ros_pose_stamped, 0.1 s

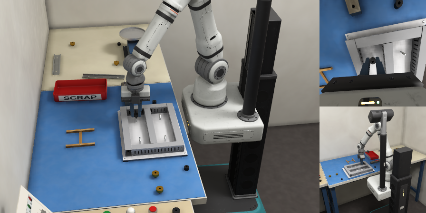R 396 166 900, 0 0 -100, -100 6 0, 17. Base. Camera 469 1637 1959, -9 -82 -57, -99 11 0
pose: {position: {x: 0.3962, y: 0.1663, z: 0.8999}, orientation: {x: -0.686, y: 0.728, z: 0.001, w: 0.001}}
gripper: {position: 0.0166}
base: {forward: 0.0000, left: 0.0000, turn_left: 0.000}

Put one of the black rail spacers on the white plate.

pose: {position: {x: 0.3963, y: 0.1663, z: 0.8947}, orientation: {x: -0.686, y: 0.728, z: 0.001, w: 0.001}}
gripper: {position: 0.0000}
